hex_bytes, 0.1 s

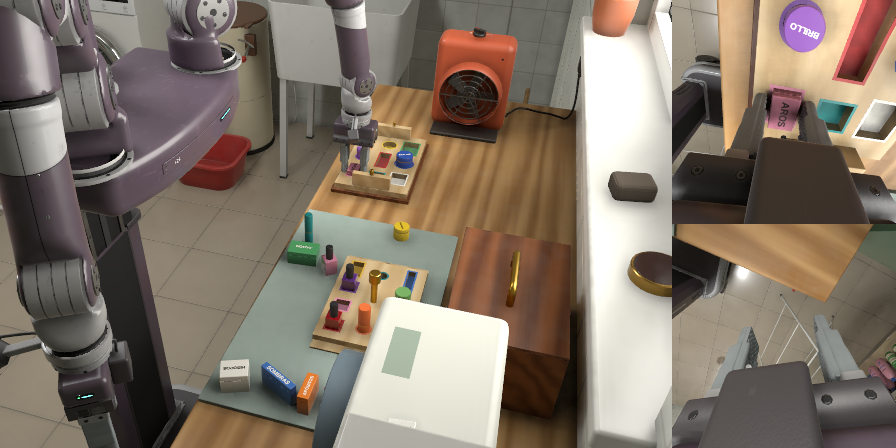R -268 660 487, 0 100 0, 30 0 -95, 60. L 54 832 1355, -1 100 0, 96 1 -28, 36. Base. Camera 1722, 1 60 80, 100 -1 0

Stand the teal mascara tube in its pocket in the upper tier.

8008008008008008005C97FE7FF7BF8008008009D8800800800
